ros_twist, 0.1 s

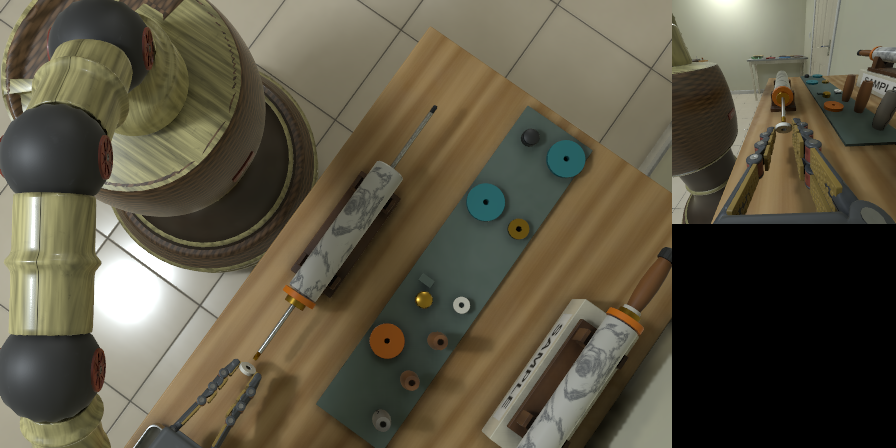R 408 -286 61, 3 96 -29, 100 -4 0, 26. Base. Camera 467 -99 1352, -6 7 -100, 83 56 -1

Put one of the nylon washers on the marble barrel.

twist: {linear: {x: 0.005, y: -0.004, z: 0.018}, angular: {x: -0.68, y: 0.05, z: -0.02}}
gripper: {position: 0.021}
cmd_vel: {linear: {x: 0.000, y: 0.000}, angular: {z: 0.00}}
